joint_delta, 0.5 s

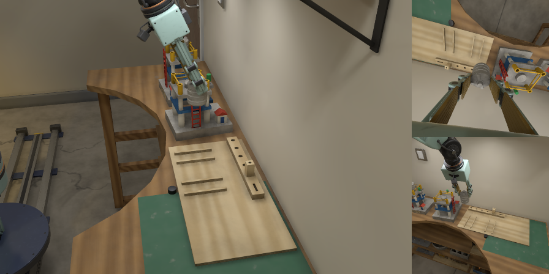R joints 25 29 98 20 34 -47, 849 -310 247, 40 3 -92, -11 99 -2, 57. Torso joints 24. Camera 662 -1455 772, 16 84 -53, 98 -19 -1

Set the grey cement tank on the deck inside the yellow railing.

R407451550481477593490
